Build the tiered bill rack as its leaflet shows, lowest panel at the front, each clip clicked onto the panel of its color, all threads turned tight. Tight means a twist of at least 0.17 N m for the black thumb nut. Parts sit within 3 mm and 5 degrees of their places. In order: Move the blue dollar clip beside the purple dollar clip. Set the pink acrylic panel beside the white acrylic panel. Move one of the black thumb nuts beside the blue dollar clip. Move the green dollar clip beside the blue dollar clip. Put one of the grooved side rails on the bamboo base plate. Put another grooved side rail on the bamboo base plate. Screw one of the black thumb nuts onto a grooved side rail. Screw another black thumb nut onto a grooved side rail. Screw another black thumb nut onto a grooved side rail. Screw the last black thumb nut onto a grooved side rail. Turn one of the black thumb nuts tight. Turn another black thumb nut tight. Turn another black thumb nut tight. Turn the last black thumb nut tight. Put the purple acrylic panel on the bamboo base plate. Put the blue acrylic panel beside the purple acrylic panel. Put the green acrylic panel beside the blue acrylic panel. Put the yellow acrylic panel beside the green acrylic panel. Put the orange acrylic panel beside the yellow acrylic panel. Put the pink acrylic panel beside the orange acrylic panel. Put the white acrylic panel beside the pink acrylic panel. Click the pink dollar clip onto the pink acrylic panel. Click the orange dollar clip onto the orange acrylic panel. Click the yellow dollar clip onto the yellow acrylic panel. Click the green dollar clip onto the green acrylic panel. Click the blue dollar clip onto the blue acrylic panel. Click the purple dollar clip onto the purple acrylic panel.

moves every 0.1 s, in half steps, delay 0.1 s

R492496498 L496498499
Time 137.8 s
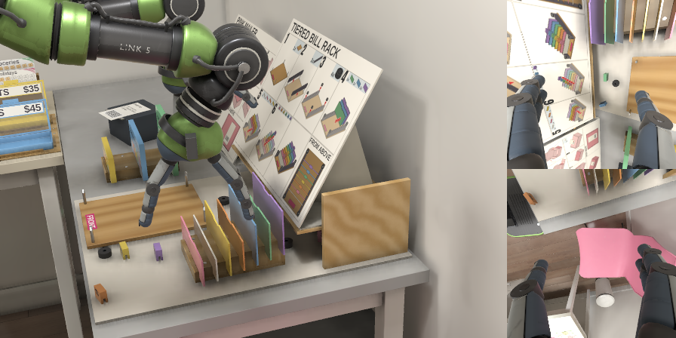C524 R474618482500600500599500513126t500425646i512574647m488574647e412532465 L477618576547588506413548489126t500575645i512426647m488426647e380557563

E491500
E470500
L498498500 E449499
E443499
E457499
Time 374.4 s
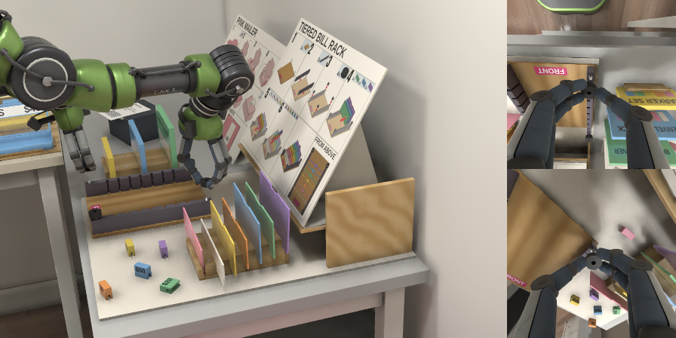C524 R469648575500600500590500457014t500485645i512515646m488518647e411576526 L404648603516599504479499598014t500514645i512485646m488483647e315602601

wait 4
L498498498
hold
hold
hold
R498502502500500498500 L498500500496500500500
R496506501 L498504502494500499500
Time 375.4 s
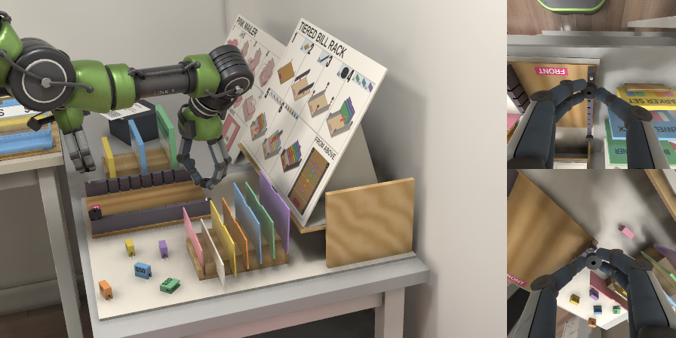C524 R469648575500600500590500457014t500485645i512515646m488518647e410577526 L404648602516599504479500598014t500514645i512485646m488483647e315602601

R494512503498500498500 L496512503492500497500
R494518503 L494518501492500497500
R496524503 L494524501t500490497i500509497
R498526502498500500500 L496524500
R498522500 L498522500
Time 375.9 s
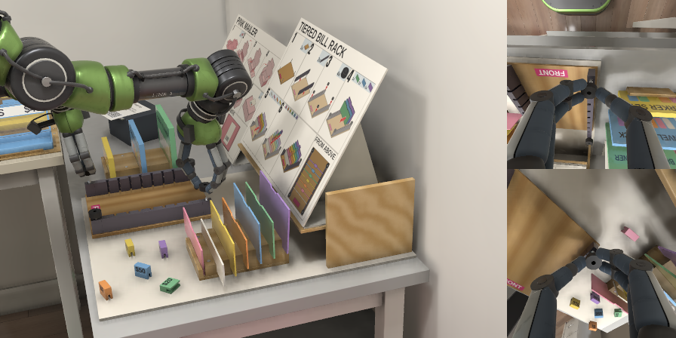C524 R468652576501600499590498457014t500485645i512515646m488518647e411576527 L403652603517599499479505598014t500515645i512485646m488483647e312601601

R498516498 L500516500
R498510498 L500512500
R498506498500504498500 L498506500500504498500
R498502500500528498500 L500502500500528498500
R500500500500558500500 L500502500500556498500t500489496m500511496
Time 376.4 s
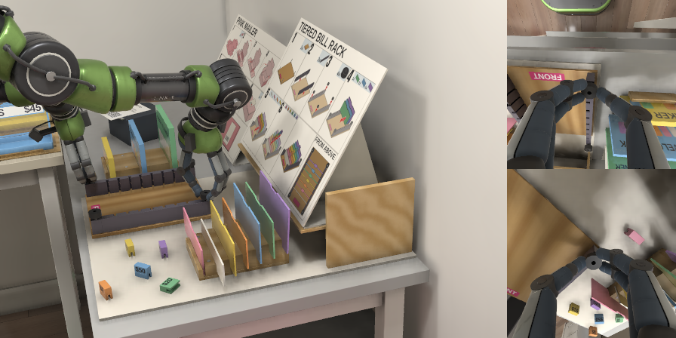C524 R468655576501600498589498455014t500485645i512515646m488518647e411576527 L403655603517598499481505598014t500515646i512485646m488483647e311601601

R500500500502586500500 L502502500500584500500
R502500500502604500500 L502500500500600500500t500487495i500510496m500512495
R502500500502612500500 L502500500500610500500t500485494i500511496m500513495
R502500500502614500500 L504500499500612498500i500511495m500514495
R500500500502614500500 L504500499500612498500
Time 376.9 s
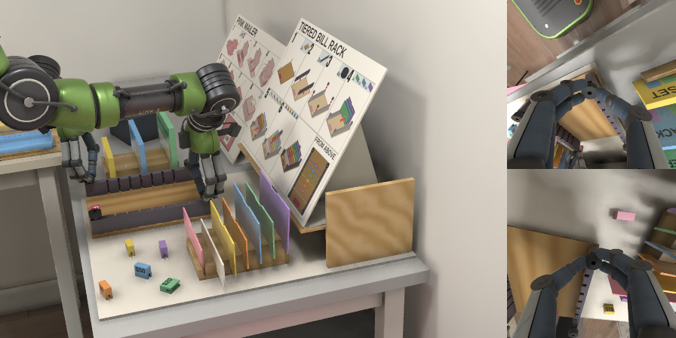C524 R469655576499600497541498409014t500485645i512515646m488518647e400586519 L404655603512599488545505589013t500515646i512486646m488484646e302600601

R500500498502614498500 L502500496498610498500m500513495
R500500498502616498500 L504500497498604498500
R500500498502614498500 L502500496498590498500
R500500498502606498500 L502500496500560496500
R500500498500590498500
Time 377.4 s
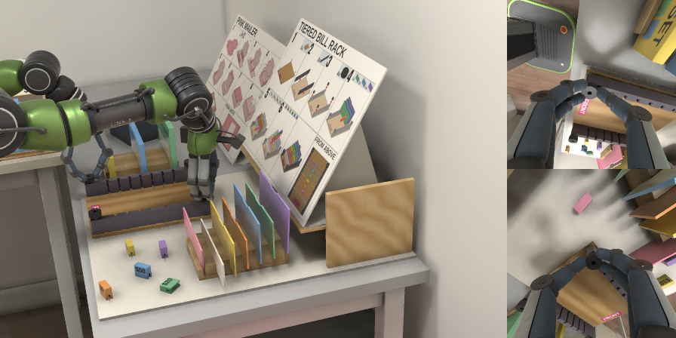C524 R469655576498600499457498410014t500485645i512515646m488518647e389593515 L405655603501598482594505533013t500515646i512486646m488484646e302600597

R500500500500560498500m500484494 Lt500487495i500509497m500511496
Lt500486494i500511496m500513495
Lt500485494
hold
R500500500500500500500 Li500512496
